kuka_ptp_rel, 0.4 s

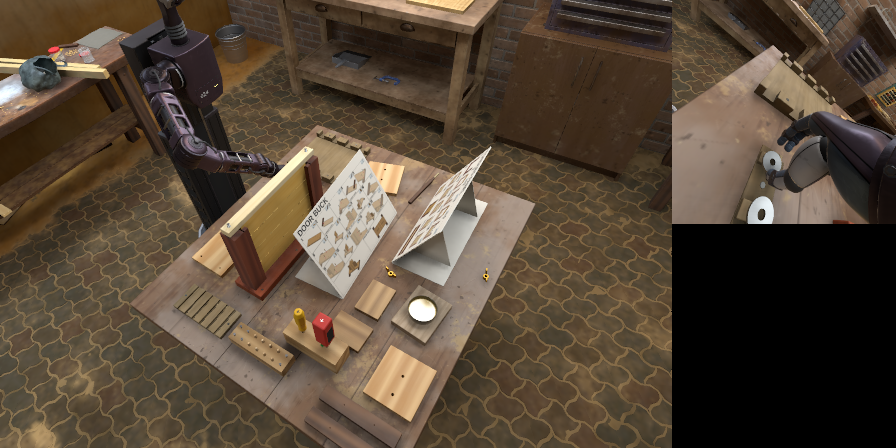R joints 74 30 -121 93 86 -17 -21, 420 -14 30, 0 0 -100, 15 99 0, 34, tips 13 18 104, 20 65 105, 5 64 105, -9 34 55, -18 33 49. Torso joints 741. Base. Camera 1368 -863 1232, -41 49 -77, 82 56 -8

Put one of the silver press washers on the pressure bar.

PTP_REL {A1 -2.17, A2 -0.88, A3 0.40, A4 -2.78, A5 2.23, A6 0.73, A7 -3.56}
GRIP(42.6)
SET_thumb({thumb_x -0.5, thumb_y -2.0, thumb_z -0.1})
SET_middle({middle_x 0.0, middle_y 1.0, middle_z -0.1})
